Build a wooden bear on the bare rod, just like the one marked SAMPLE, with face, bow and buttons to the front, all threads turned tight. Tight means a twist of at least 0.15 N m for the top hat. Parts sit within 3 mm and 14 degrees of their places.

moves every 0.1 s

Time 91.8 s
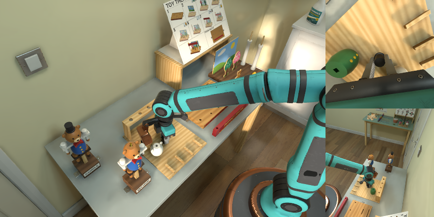C546 R501719406500600500542500409027

R497456498500490501500
R493440495500480501500
R485432490499468501500
R478433484499458501500
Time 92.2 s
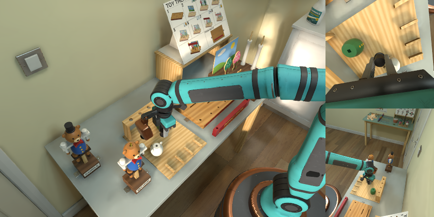C546 R499702405499600500558500419027

R473437479498452501500
R472440476498450501500
R473443473498449501500
R474446471498449501500
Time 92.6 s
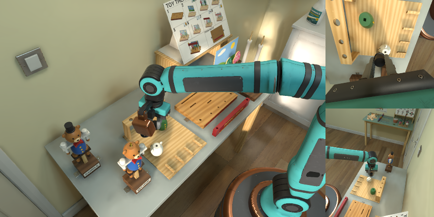C546 R490682397499600498592500462027

R476450468499449500500
R477454465500449500500
R480458462501449500500
R481461460501449500500
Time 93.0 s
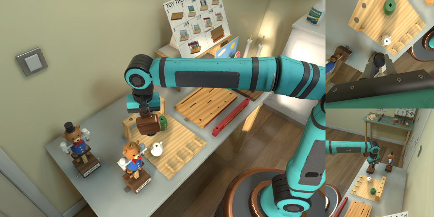C546 R482666386500600497598500519027

R483464458501449500500
R485466457501449501500
R487470456501450501500
R489474456501452502500
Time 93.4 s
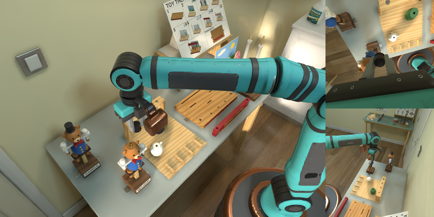C546 R476655372501600499571500571027

R491483460501458501500
R494491465500465501500
R497497474500475501500
R499499482500483501500
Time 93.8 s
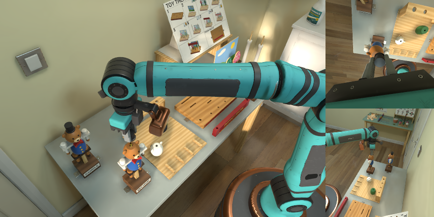C546 R474651361500600500537500593027

R501500490
hold
hold
hold
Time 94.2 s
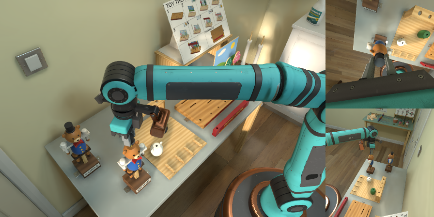C546 R473652358500600500527500596027

hold
hold
hold
R502498500
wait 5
R502502500
R502506500
R502510500
R502511499
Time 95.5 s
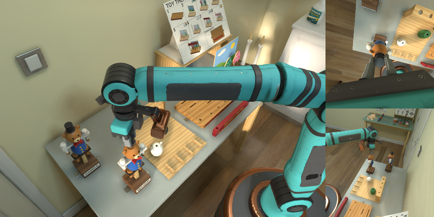C546 R474654358500600500527500596027

R501510499
R501508499
R501505500
hold
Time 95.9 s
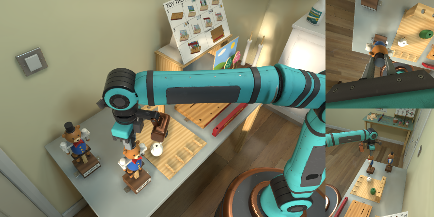C546 R474657358500600500527500596027

hold
hold
R501500500500523500500
R501500500500546500500
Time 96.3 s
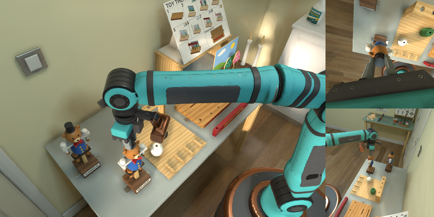C546 R474657358500600500538500593027

R501500500500565500500
R502500500500570500500
R502500500500572500500
R502500500500572500500
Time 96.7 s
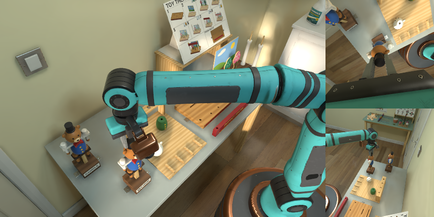C546 R474657358500600500592500538027

R501500500500572500500
R501500500500572500500
R502500500500573500500
R502500500500573500500
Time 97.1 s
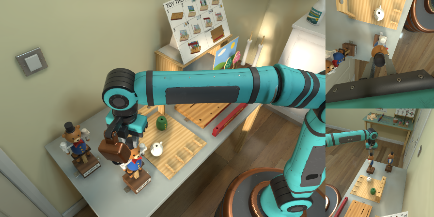C546 R473657358500600500591500458027

R502500500500573500500
R502500500500572500500
R502500500500572500500
R502500500500572500500
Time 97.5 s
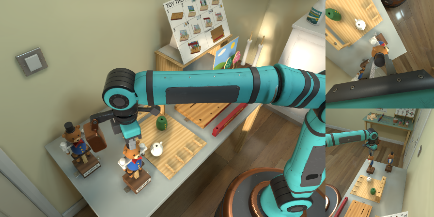C546 R474657358500600500531500405027

R501500499500573500500
R501500499500573500500
R501500499500573500500
R502500500500572500500
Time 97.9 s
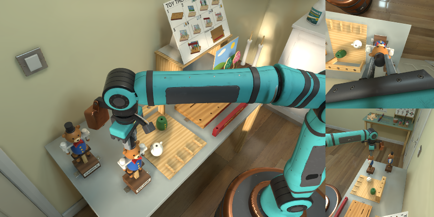C546 R473657358500600500451500413027

R502500500500572500500
R502500500500572500500
R501500500500573500500
R501500500500573500500
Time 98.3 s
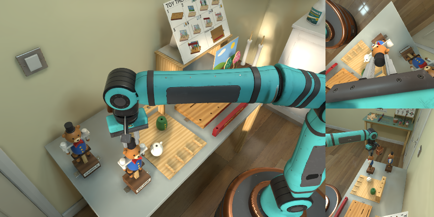C546 R474657358499600500403499477027

R501500500500573500500
R501500500500572500500
R501500499500572499500
R501500499500572499500
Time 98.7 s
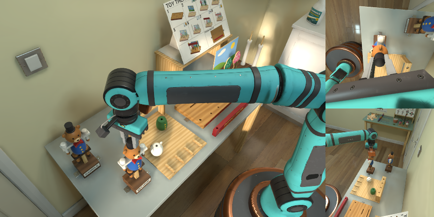C546 R474657358499600500417500556027

R501500500500573499500
R501499500500569500500
R501499500500550500500
hold
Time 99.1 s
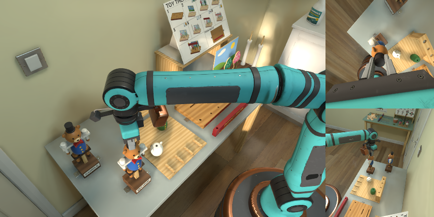C546 R473657358500600500473500596027

hold
R502499500
R502499500500501500500
hold
hold
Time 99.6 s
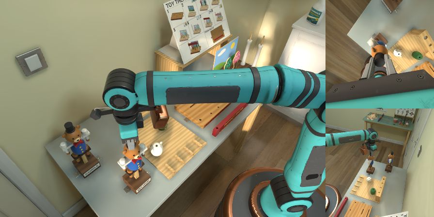C546 R474657358500600500477500597027

hold
R502500500500492500510
R502500500500482500509
R502500500500463500500
